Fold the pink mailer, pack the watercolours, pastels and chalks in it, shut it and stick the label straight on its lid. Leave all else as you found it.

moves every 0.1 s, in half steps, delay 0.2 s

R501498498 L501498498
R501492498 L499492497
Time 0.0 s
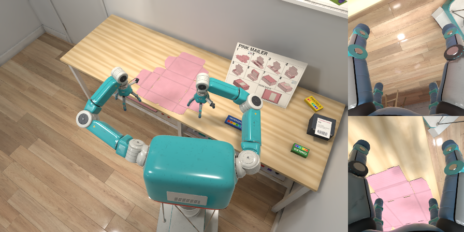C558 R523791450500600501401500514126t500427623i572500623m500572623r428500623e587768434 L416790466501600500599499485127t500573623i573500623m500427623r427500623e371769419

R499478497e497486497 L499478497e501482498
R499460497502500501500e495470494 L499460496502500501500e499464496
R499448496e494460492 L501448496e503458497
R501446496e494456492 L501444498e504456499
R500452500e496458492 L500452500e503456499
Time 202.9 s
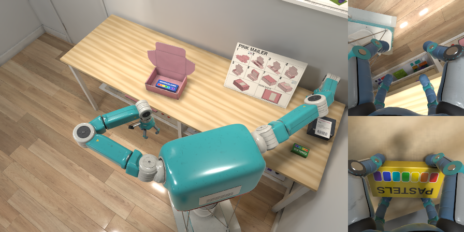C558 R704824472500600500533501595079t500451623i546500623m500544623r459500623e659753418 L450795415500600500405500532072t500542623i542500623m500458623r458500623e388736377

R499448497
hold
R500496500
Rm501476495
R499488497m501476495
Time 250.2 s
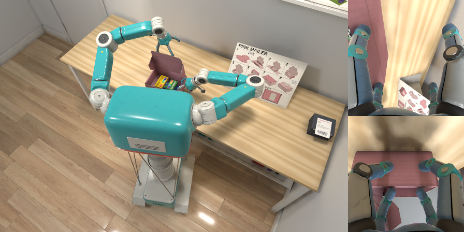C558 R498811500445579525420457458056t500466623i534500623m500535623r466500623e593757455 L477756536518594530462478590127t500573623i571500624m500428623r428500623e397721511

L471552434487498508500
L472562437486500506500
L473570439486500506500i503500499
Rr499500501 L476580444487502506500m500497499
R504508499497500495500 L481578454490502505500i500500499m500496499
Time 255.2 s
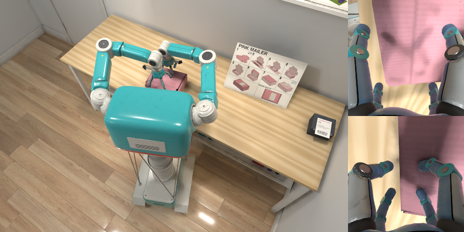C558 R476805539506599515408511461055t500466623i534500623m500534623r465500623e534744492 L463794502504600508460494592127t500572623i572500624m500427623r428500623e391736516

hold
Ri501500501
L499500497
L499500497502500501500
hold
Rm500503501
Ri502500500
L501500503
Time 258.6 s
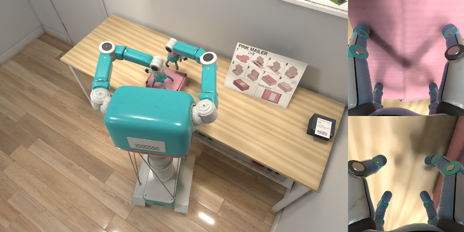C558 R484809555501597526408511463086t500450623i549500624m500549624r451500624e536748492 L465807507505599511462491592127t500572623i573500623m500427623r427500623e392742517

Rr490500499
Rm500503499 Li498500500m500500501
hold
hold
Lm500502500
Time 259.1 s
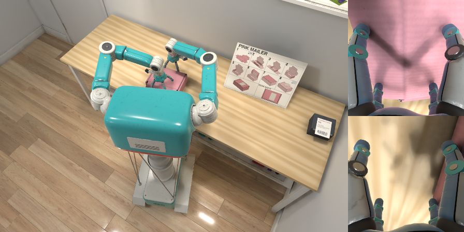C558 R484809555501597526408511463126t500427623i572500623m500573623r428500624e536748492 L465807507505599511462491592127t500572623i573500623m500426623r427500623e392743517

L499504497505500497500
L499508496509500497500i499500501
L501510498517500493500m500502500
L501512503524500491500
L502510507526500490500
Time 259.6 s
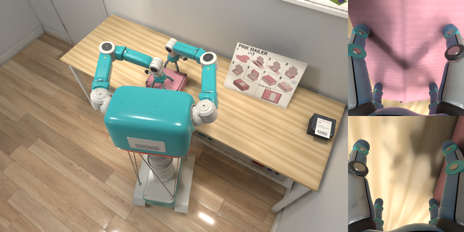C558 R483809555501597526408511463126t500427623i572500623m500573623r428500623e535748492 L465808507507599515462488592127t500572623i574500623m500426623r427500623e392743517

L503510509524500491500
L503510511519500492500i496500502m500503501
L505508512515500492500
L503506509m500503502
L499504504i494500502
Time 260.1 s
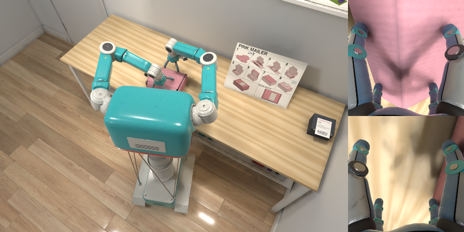C558 R483809555501597526408511463126t500427623i572500623m500573623r428500623e535748492 L465809509514593533461475589127t500572623i575500622m500426622r427500623e392743517

L492504485m500504502
L484504465504498499500
L480502452i495500502e504500501
L480500452505500497500e504498501
L486498470
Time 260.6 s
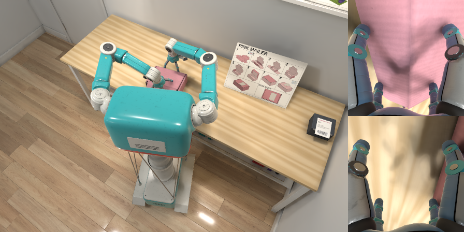C558 R483809555501597526408511463126t500427623i572500623m500573623r428500623e535748492 L463811504515592535461473588127t500573623i571500623m500428624r427500623e392744517

L495498488i501500500m500499499
L501496498i503500499m500498499r501500500
hold
Li502500499
Li502500499m500499500
hold
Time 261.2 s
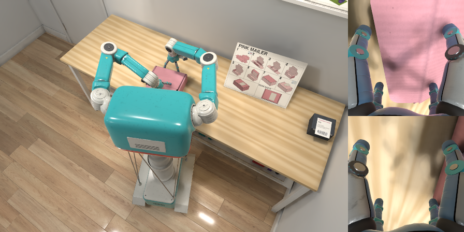C558 R483809555501597526408511463126t500427623i572500623m500573623r428500623e535748492 L461811499516592537460472587127t500573623i571500624m500428623r427500623e393744517

hold
L501496503503500499500
L505492510510500495500r501500501
L507486517514500494500
L508480519509500497500
L508476519
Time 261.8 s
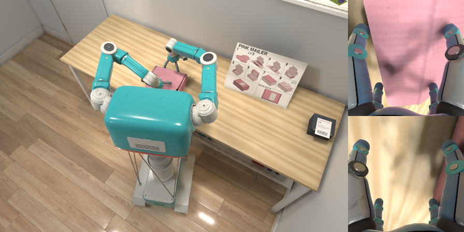C558 R483809555501597526408511463126t500427623i572500623m500573623r428500623e535748492 L462810501518589541460468586127t500573623i573500623m500427623r427500623e393744517

L510474522497500501500
Ri501500500 L509474524
L509474524i498500501r501500500
L511476525m500502501
Ri502500499 L510480526504500499500i497500502m500503501
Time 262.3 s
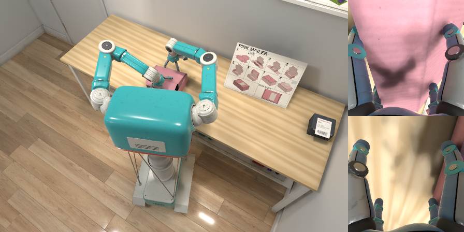C558 R484809555502597526408511463126t500427623i571500624m500571624r428500623e535748492 L464804506518589542460467586127t500573623i575500622m500425622r426500623e392740516

Ri502500499m500502499 L510486528t500499501i496500502e499486497
Ri503500499m500503499 L511492531497498501500i495500502
L514500534486498506500m500503502r503500501
L515506538474500510500i495500502
L512512533469500513500t500497501
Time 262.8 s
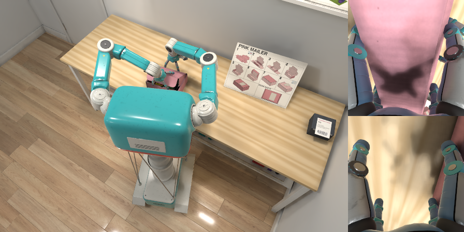C558 R484809555502597526408511463126t500427623i572500624m500571624r428500623e535748492 L467800513518589542459467585127t500574623i574500623m500426622r426500622e391737516

Rm500503499 L508516521466500514500i496500502m500505502r506500502
L501518509469500513500t500493503r508500503
Ri503500498m500504498 L499516502471500512500r510500504
L499514496476500509500t500492503m500504501r509500504
L496514492481500508500t500492503r509500504
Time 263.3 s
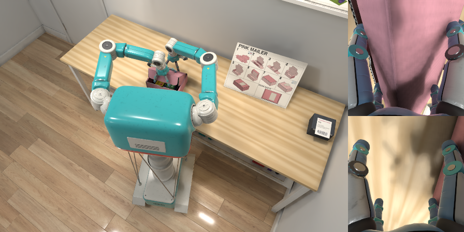C558 R484809555502597526408511463126t500427623i572500624m500572624r428500623e535748492 L469802519508598519462486591127t500576622i572500623m500427623r424500621e393739516

Ri504500498 L494512487483500507500
L492512479483500507500t500494502r507500503
Ri504500498m500504498 L492512479483500507500m500502501
Ri502500500m500501500 L495510488483500507500i500500499m500499500
Ri501500500 L495508488491500503500t500498500i502500499m500498499
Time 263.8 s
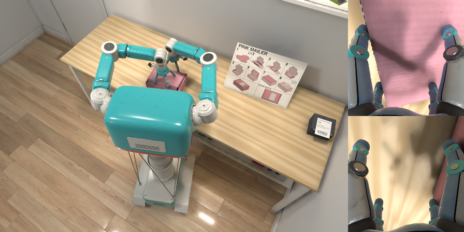C558 R483809555501597526408511463126t500427623i574500622m500574622r428500623e535748492 L468806515501600502463499593126t500569624i570500624m500430624r430500624e395743517

Ri499500501m500499501 L493502481505500497500t500499500i503500499m500498499r502500501
Ri498500501 L492500479514500494500t500501500
Ri498500501m500498501 L494502486519500493500t500502500r501500500
Rm500499500 L496504492519500493500t500504499m500499500r496500499
Ri499500500m500499500 L499506496519500492500r495500498
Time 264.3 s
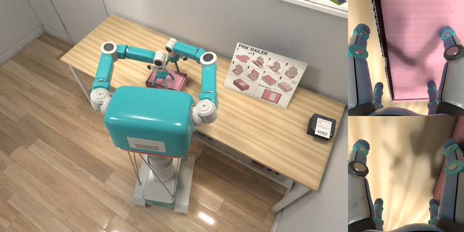C558 R483809555501597526408511463126t500427623i574500623m500574623r428500623e535748492 L467807512502600505463496593127t500569624i573500623m500428623r432500625e394744517

R499496497i499500500 L502504501515500492500
R498496493 L503500509
R497498491 L505498516
R495498490 L506498514
R495498490 L506498508
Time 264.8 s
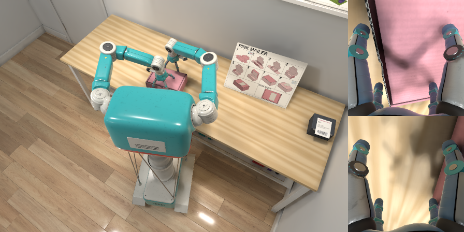C558 R483809554501597526408511463126t500427623i572500623m500572623r428500623e536748492 L467809513508598517462487592127t500572623i573500623m500427623r428500623e393743517

L504496508
R500494500m500502499 L501492498503500499500i497500501m500503501
R505488512i502500499 L494486486504500499500i496500501
R505460516 L492462481500500500500i496500501m500503501
R504424514 L495428490492500504500i499500500m500501500
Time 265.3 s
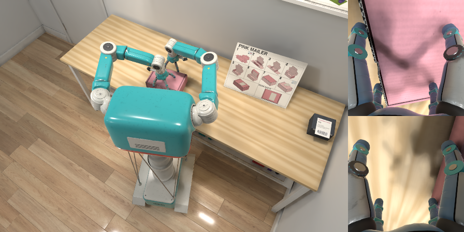C558 R483809554501597525408511463126t500427623i572500623m500572623r428500623e536748492 L468808514508598517462487592127t500573623i574500623m500426623r427500623e393743517

R504422508 L499428497490500505500i501500500
R502456501 L503460499m500499500
hold
hold
hold
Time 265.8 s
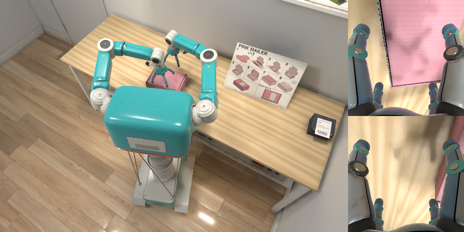C558 R484796557501597526408511463126t500427623i573500623m500573623r428500623e535742492 L467796512505599513463490592127t500572623i573500623m500427623r427500623e392736516

B500500497
B500500487
B500500472
R503496497 B500499458
B500498447
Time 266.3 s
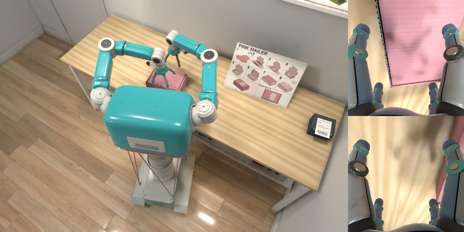C558 R487796556502597526407511465126t500427623i573500623m500573623r428500623e536742491 L469796512506599513465490593127t500572623i573500623m500427623r427500623e393736517

L502498501 B500496439
R502498501 B500494432
R503496499 B500491430
B500489431
B500486435
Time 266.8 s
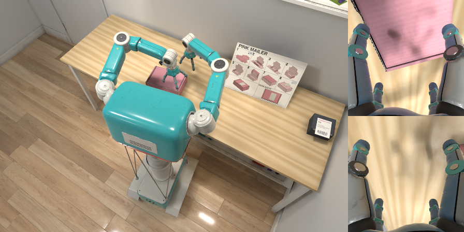C558 R516796546508597525402511487126t500427623i573500623m500573623r428500623e548742473 L488796508508599511486490599127t500572623i573500623m500427623r427500623e414737528

B500483441
B499480450
B498478461
B498476469
B499475477
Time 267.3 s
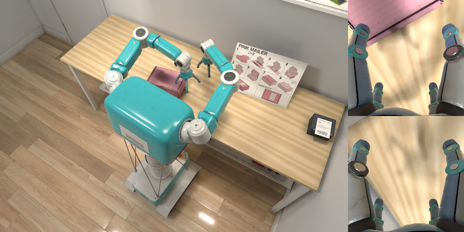C558 R543796531513597522401511510126t500427623i573500623m500573623r428500623e558742450 L507796500511599509509490599127t500572623i573500623m500427623r427500623e443737537

hold
R498498499
hold
R498498499
hold
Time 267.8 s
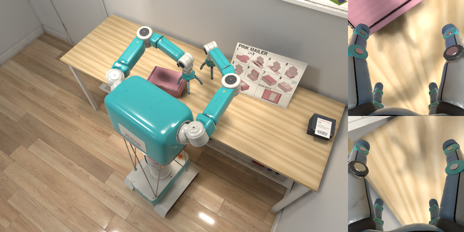C558 R546796528514597522401511513126t500427623i573500623m500573623r428500623e559742446 L509796498511599509513490599127t500572623i573500623m500427623r427500623e446736538

hold
hold
hold
L498498499
hold
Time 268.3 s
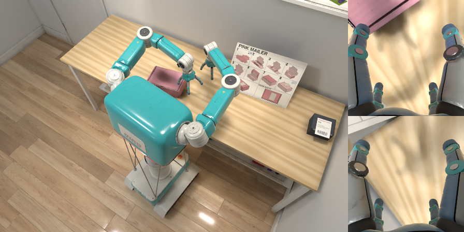C558 R547796527514597522402511514126t500427623i573500623m500573623r428500623e558742445 L509796497511599509513490599127t500572623i573500623m500427623r427500623e446736537

R512494476499494496500t500508500i491500501m500491501r508500500 L490494520499502502500t500492500i492500500m500509500r508500500 B500500500
R534492439499486485500t500512500i487500501m500487501r512500500 L472490556499508504500t500488500i488500500m500512500r512500500
R554488410497480478500t500511499i488500500m500488500r510500499 L459488577496512505500t500489499i489500499m500511499r511500499
R551490411495474477500t500508499i490500499m500490499r510500499 L453490594496510507500t500492499i490500499m500510499r510500499
R553492414495474477500t500506499i490500499m500490499r510500499e556474423 L450490597496510507500t500494500i489500500m500511500r511500500
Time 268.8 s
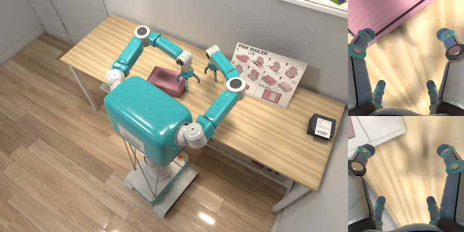C558 R554794515521595522402521506110t500438623i561500624m500561624r439500624e567739435 L505795506509599507520492598110t500561623i561500624m500439624r439500624e438737542

R556488409497476476500t500505500i489500500m500489500r512500500e551474420 L451486589496510507500t500495500i488500500m500512500r512500500
R563488407497478476500t500505500i488500500m500488500r512500500e546476416 L456486587498512508500t500495500i488500500m500512500r512500500
R571494409495478477500t500506500i488500500m500488500r512500500 L459490590498512508500t500494500i488500500m500512500r512500500
R575496415495476477500t500508500i488500500m500488500r512500500 L459488590496512507500t500492500i488500500m500512500r512500500
R577498417495478477500t500509500i488500500m500488500r512500500 L457486589496512507500t500491500i488500500m500512500r512500500
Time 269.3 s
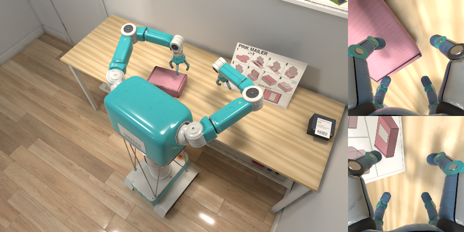C558 R569793495535590525409540484087t500446623i547500623m500547623r453500623e579734419 L493793530504600503528496596087t500553623i547500623m500454623r453500623e422737547

R579496422495478477500t500509500i488500500m500488500r512500500 L466490569498510506500t500491500i488500500m500512500r512500500
R584498428495476475500t500509500i488500500m500488500r512500500 L483496532t500491500i495500500m500505500r505500500
R587500431497476476500t500512500i489500500m500489500r511500500e511496407 Lt500488500i495500500m500505500r505500500
R587500431497476478500t500512500i495500500m500495500r505500500e504496407 Lt500488500i496500500m500504500r504500500
R586500433497478478500t500512500i495500500m500495500r504500500e499500410 L499496497t500497499i493500498m500507498r507500498
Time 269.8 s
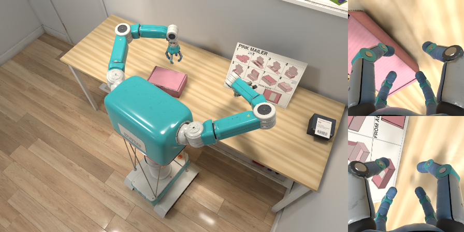C558 R591793475548582531426557464056t500460623i530500623m500530623r470500623e587732393 L486791547500600500535500594059t500540623i532500623m500468623r468500623e413738548

R587502431495478475500t500504500i498500499m500497499 Lt500489496i479500492m500521492r521500492
R587502431495476475500t500503499i490500497m500490497r510500497 Lt500497499i497500499m500504499r503500499
R585500431497476476500t500503500i499500500m500499500r501500500 Lt500489498i490500497m500510497r510500497
R586500429497476476500t500504499i496500499m500496499r505500498 Lt500502502i510500504m500489504r490500504
R584504426497476478500t500510497i489500495m500489495r511500495 Li509500503r491500503
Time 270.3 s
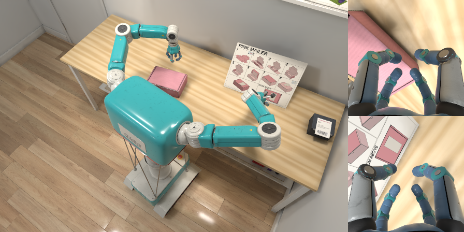C558 R615794457557572540450569448035t500472623i521500622m500520622r479500622e587732369 L486791546500600500535500594033t500527621i519500620m500481620r481500620e413738548

R582504425497478478500t500500501i501500500m500501500r499500500
R581504425497478476500t500503499i496500499m500496499r503500499
R579506422497476476500t500498502i508500503m500509503r492500503
R577506422497476476500t500499501
R569506428497478478500
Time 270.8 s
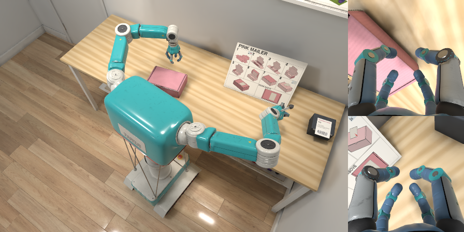C558 R638795437562560551478575437025t500478622i517500621m500517621r483500621e581733350 L486791546500600500535500594044t500528623i528500623m500472623r472500623e413738548

R557504438497482482500i503500501m500503501r497500501
R548502448499486485500
R539502456500488487500
R530502465499490491500
R521500473498492493500
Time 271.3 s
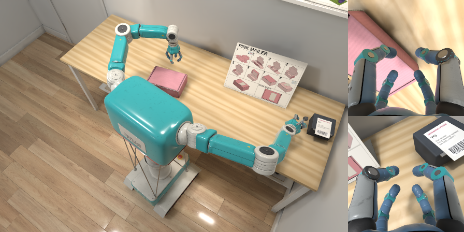C558 R655798421562551560503575434034t500477623i523500623m500524623r477500623e578735343 L486791546500600500535500594044t500529623i528500623m500471623r472500623e413738548

R517498480498492493500
R517502480500494494500
R517500478500494494500
R518500476500494494500
R517498478500494494500e499530489
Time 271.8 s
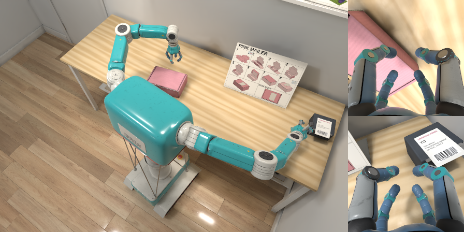C558 R661799414560548564512574434034t500477623i523500623m500524623r477500623e577740340 L486791546500600500535500594044t500529623i528500623m500471623r472500623e413738548

R529502467499492491500e499540489
R552506441497484482500
R563508426498480479500
R559510426498482480500
R554506437497482482500
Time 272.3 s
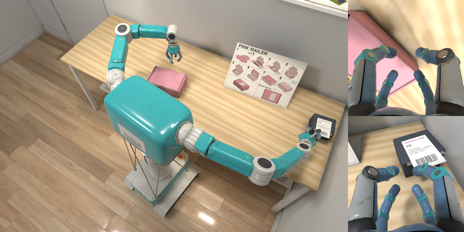C558 R670801403558542570527571434034t500477623i523500623m500524623r477500623e577751338 L485791546500600500535500594044t500529623i528500623m500471623r472500623e413737548

R537504455498488487500
R515502480
hold
R499494497500500500500
hold
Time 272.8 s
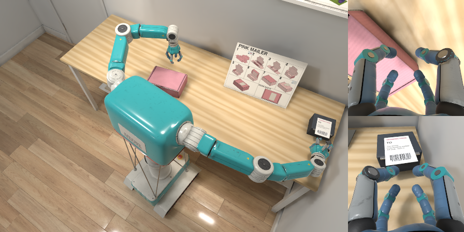C558 R680803392555537575542566437034t500477623i523500623m500524623r477500623e581766344 L486791546500600500535500594044t500529623i528500623m500471623r472500623e413738548

hold
hold
hold
hold
R498494499 L500494500
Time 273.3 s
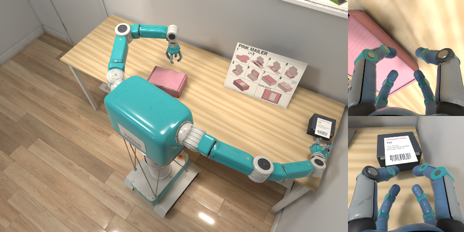C558 R680803392555537575541566437034t500477623i523500623m500524623r477500623e581766345 L486791546500600500535500594044t500529623i528500623m500471623r472500623e413738548

hold
hold
hold
R517518533500502500500
R534538565500504500500
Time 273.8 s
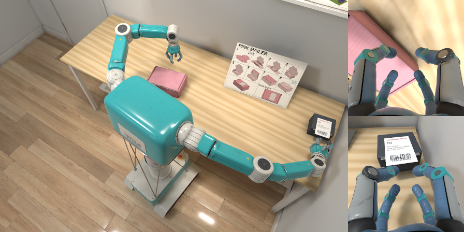C558 R680802392555537575541566437034t500477623i523500623m500524623r477500623e580765344 L486791546500600500535500594044t500529623i528500623m500471623r472500623e413737548

R531532569
R520512544
R513500525
R510498520
R506498514
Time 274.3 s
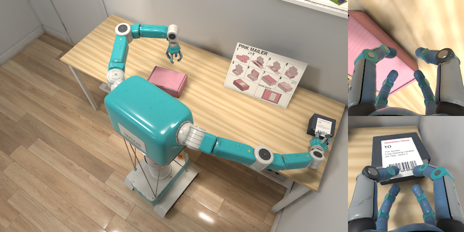C558 R686808405556537574540566437034t500477623i523500623m500524623r477500623e586772363 L486790546500600500535500594044t500529623i528500623m500471623r472500623e413737548

hold
R498496499
hold
L498498499
hold
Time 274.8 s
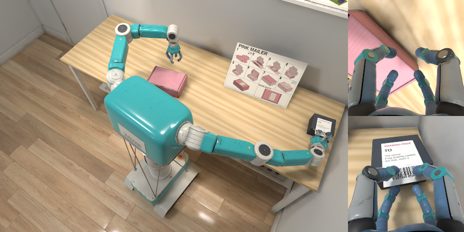C558 R687809407556537574540566436034t500477623i523500623m500524623r477500623e587772366 L486791546500600500535500594044t500529623i528500623m500471623r472500623e413737548

R500498500
R503500503
R503498505e509502545
hold
hold
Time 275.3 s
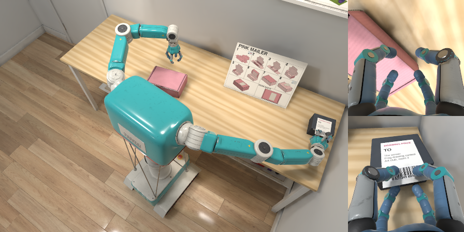C558 R688809408556537574540566436034t500477623i523500623m500524623r477500623e587773369 L486791546500600500535500594044t500529623i528500623m500471623r472500623e413737549

hold
hold
hold
Rt500504500i496500500m500496500r503500500e503498511
Rt500505500m500495500r504500500
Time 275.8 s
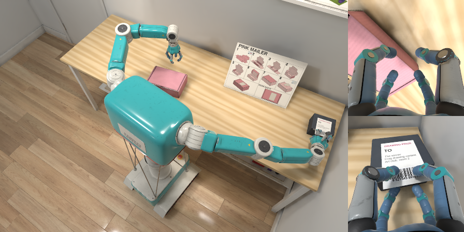C558 R688809408556537574540566437034t500477623i523500623m500524623r477500623e588773373 L486791547500600500535500594044t500529623i528500623m500471623r472500623e413737549

Rt500505500i495500500m500495500r504500500
Rt500505500i495500500m500495500r504500500
Rt500505500i495500500m500495500r504500500
Rt500505500i495500500m500495500r504500500
Rt500505500i495500500m500495500r505500500
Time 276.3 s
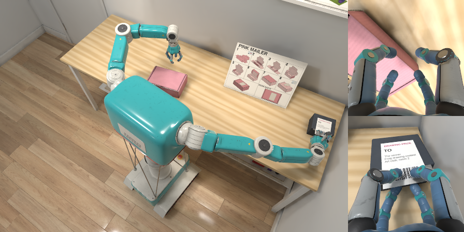C558 R688809408556537574540566436021t500483623i517500623m500518623r481500623e588772374 L486791546500600500535500594044t500529623i528500623m500471623r472500623e413737548

Rt500505500i495500500m500495500r505500500
Rt500505500i495500500m500495500r505500500
Rt500505500i495500500m500494500r505500500
Rt500505500i495500500m500494500r505500500
Rt500500499i494500500r505500500
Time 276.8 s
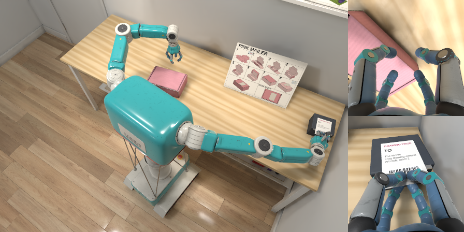C558 R688809408556537574540566436006t500492623i510500623m500511624r488500623e588772374 L486791546500600500535500594044t500529623i528500623m500471623r472500623e413737548

Ri494500500m500499499r501500500
Rt500506497i493500496m500492495r506500496
R500496500t500510495i487500491m500485491r513500492
R501490496t500513493i482500487m500480488r518500489
R499482491m500482489r516500490e499498462
